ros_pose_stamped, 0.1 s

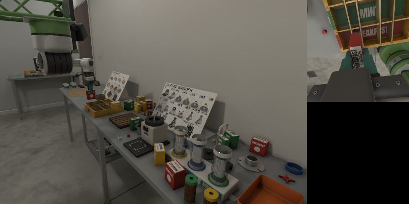R 605 520 167, 0 0 -100, 1 -100 0, 25. Base. Camera 228 -823 483, 58 76 -30, 80 -60 1
pose: {position: {x: 0.6046, y: 0.5200, z: 0.1668}, orientation: {x: 1.000, y: 0.006, z: 0.000, w: 0.002}}
gripper: {position: 0.0253}
base: {forward: 0.0000, left: 0.0000, turn_left: 0.000}

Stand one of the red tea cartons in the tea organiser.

pose: {position: {x: 0.6047, y: 0.5202, z: 0.1524}, orientation: {x: 1.000, y: 0.007, z: 0.000, w: 0.001}}
gripper: {position: 0.0229}
